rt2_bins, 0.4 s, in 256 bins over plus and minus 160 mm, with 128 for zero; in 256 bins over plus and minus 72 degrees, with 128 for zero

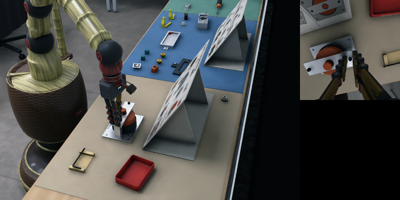R 642 -245 93, 0 1 -100, -3 -100 -1, 14. Base. Camera 1272 -1043 933, -42 68 -60, 86 51 -2

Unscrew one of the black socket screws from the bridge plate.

0 128 128 128 128 128 121 240 128 128 128
